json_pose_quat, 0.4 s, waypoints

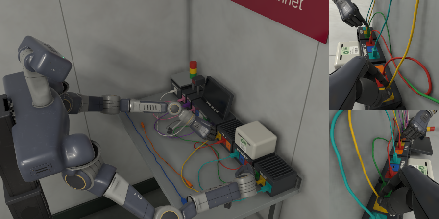R 710 -272 49, 71 -2 -70, 3 100 0, 0, tips 14 39 124, 16 52 126, 7 44 69, -10 41 61, -21 40 55. L 719 50 47, 72 1 -70, -2 100 -1, 0, tips 16 -35 124, 16 -54 125, 7 -44 69, -10 -41 61, -21 -40 55. Base. Camera 13 -1003 1091, 33 75 -57, 90 -43 -5
{"right": {"position": [0.710, -0.272, 0.049], "rotation": [0.386, 0.014, 0.922, -0.005], "gripper": 0.000, "thumb": [0.014, 0.039, 0.124], "index": [0.016, 0.052, 0.126], "middle": [0.007, 0.044, 0.069], "ring": [-0.010, 0.041, 0.061], "little": [-0.021, 0.040, 0.055]}, "left": {"position": [0.719, 0.050, 0.047], "rotation": [0.388, -0.013, 0.921, 0.001], "gripper": 0.000, "thumb": [0.016, -0.035, 0.124], "index": [0.016, -0.054, 0.125], "middle": [0.007, -0.044, 0.069], "ring": [-0.010, -0.041, 0.061], "little": [-0.021, -0.040, 0.055]}, "base": [0.000, 0.000, 0.000]}

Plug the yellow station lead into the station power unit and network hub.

{"right": {"position": [0.666, -0.265, 0.076], "rotation": [0.384, 0.062, 0.921, -0.025], "gripper": 0.005, "thumb": [0.015, 0.033, 0.125], "index": [0.015, 0.062, 0.125], "middle": [0.006, 0.044, 0.075], "ring": [-0.010, 0.041, 0.063], "little": [-0.021, 0.038, 0.058]}, "left": {"position": [0.680, 0.060, 0.076], "rotation": [0.388, -0.043, 0.921, 0.015], "gripper": 0.005, "thumb": [0.015, -0.032, 0.124], "index": [0.015, -0.061, 0.125], "middle": [0.007, -0.044, 0.075], "ring": [-0.010, -0.042, 0.064], "little": [-0.021, -0.040, 0.057]}}
